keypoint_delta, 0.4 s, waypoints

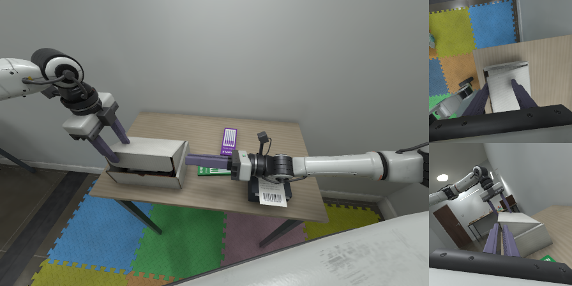R -69 395 270, -99 0 11, 9 61 79, 14. L -298 408 315, 0 100 2, 11 -2 99, 62. Base. Head -14 50. Camera 547, 0 77 64, 100 0 0

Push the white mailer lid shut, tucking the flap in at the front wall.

R500500500 L498524483502501518497498474 B500500500 E500500
